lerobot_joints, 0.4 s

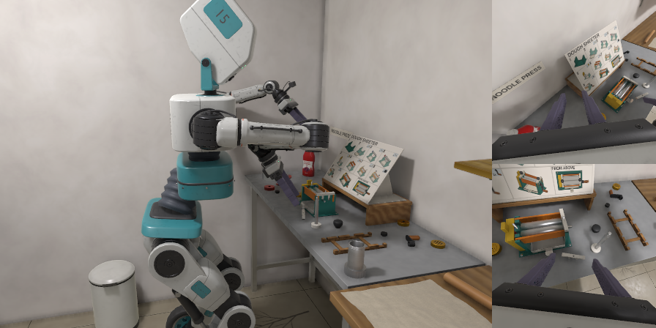R joints 86 5 -104 122 -126 104 134, 376 -23 82, 54 -16 -83, -28 -96 0, 93. L joints 104 80 -88 110 -81 59 0, 533 313 293, 60 -37 -71, -52 -85 0, 40. Torso joints 256. Base. Camera 0 -1262 536, 15 96 -24, 99 -15 -1
{"right_j1.pos": 86.1, "right_j2.pos": 5.5, "right_j3.pos": -104.3, "right_j4.pos": 122.3, "right_j5.pos": -125.5, "right_j6.pos": 103.9, "right_j7.pos": 133.7, "right_grip.pos": 73, "left_j1.pos": 104.3, "left_j2.pos": 80.2, "left_j3.pos": -87.6, "left_j4.pos": 110.5, "left_j5.pos": -81.4, "left_j6.pos": 59.5, "left_j7.pos": -0.3, "left_grip.pos": 31, "t1.pos": 255.8, "forward.pos": 0.0, "left.pos": 0.0, "turn_left.pos": 0.0}

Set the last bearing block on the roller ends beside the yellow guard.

{"right_j1.pos": 87.4, "right_j2.pos": 6.0, "right_j3.pos": -108.6, "right_j4.pos": 119.9, "right_j5.pos": -126.2, "right_j6.pos": 98.4, "right_j7.pos": 133.8, "right_grip.pos": 73, "left_j1.pos": 104.3, "left_j2.pos": 80.2, "left_j3.pos": -87.6, "left_j4.pos": 110.5, "left_j5.pos": -81.4, "left_j6.pos": 59.5, "left_j7.pos": -0.3, "left_grip.pos": 31, "t1.pos": 256.0, "forward.pos": 0.0, "left.pos": 0.0, "turn_left.pos": 0.0}
